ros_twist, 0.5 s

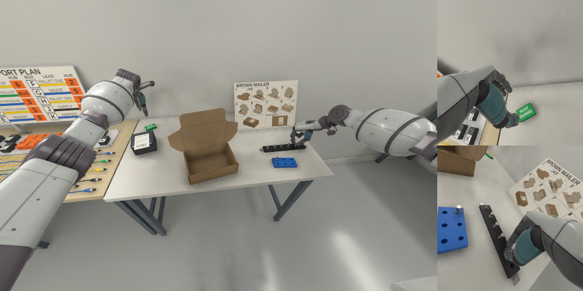R 732 -534 895, 0 -1 -100, 77 64 0, 0, tips 21 43 153, 25 69 154, 9 54 87. L 1023 355 997, 0 -1 -100, -88 -48 0, 61, tips 21 -17 153, 30 -99 154, 6 -99 154. Base. Head -7 45. Camera 176 -10 1483, 70 -9 -71, -12 -99 0

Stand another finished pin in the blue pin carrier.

right_twist: {linear: {x: -0.054, y: 0.067, z: 0.088}, angular: {x: 0.00, y: 0.00, z: 0.00}}
right_gripper: {position: 0.000}
right_thumb: {thumb_x: 0.000, thumb_y: 0.000, thumb_z: 0.000}
right_index: {index_x: 0.000, index_y: 0.000, index_z: 0.000}
right_middle: {middle_x: 0.000, middle_y: 0.000, middle_z: -0.012}
left_twist: {linear: {x: 0.000, y: 0.000, z: 0.000}, angular: {x: 0.00, y: 0.00, z: 0.00}}
left_gripper: {position: 0.061}
left_thumb: {thumb_x: 0.000, thumb_y: 0.000, thumb_z: 0.000}
left_index: {index_x: 0.000, index_y: 0.000, index_z: 0.000}
left_middle: {middle_x: 0.000, middle_y: 0.000, middle_z: 0.000}
cmd_vel: {linear: {x: 0.000, y: 0.000}, angular: {z: 0.000}}
head: {pan: 0.00, tilt: 0.00}
